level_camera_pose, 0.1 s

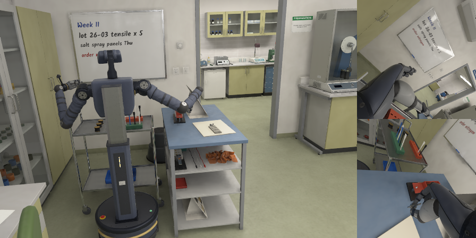R 67 674 2299, 1 100 -1, -78 1 63, 5, tips 15 32 124, 16 60 126, 7 45 63, -10 43 56, -22 41 52. L -895 381 2373, 86 -8 50, 50 -4 -87, 96, tips 15 12 123, 21 -106 124, 4 -106 125, -13 -107 122, -28 -104 102. Base. Camera 1661, -1 31 95, 100 4 0
R517668825501600499422501563005t500500500i500500500m500500500r500500500l500500500 L276595843586492550550496413096t500500500i500500500m500500500r500500500l500500500 B500500500

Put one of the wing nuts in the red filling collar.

R507670835500600500419500559000t501509498i501491498l500500501
